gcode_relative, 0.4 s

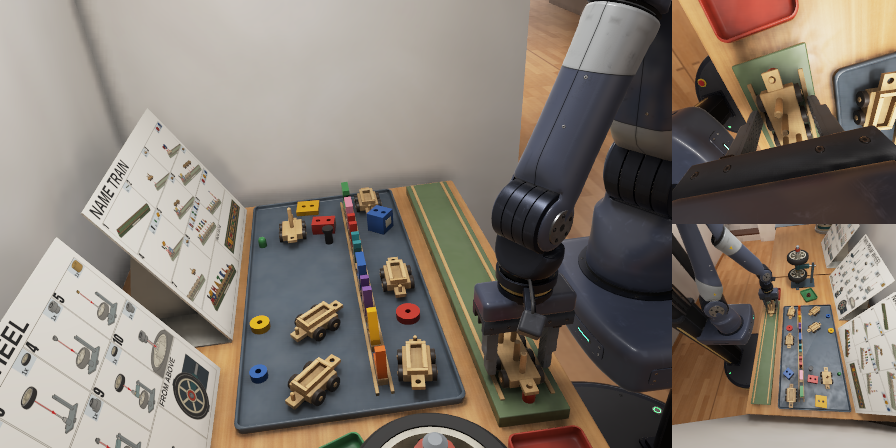R 299 151 46, 1 0 -100, 100 1 1, 62. Base. Camera 518 661 601, -1 -85 -52, -99 7 -10

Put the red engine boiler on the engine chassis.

G91 G1 X9.4 Y-19.0 Z68.5 A0.0 B0.0 C2.1 S45.9
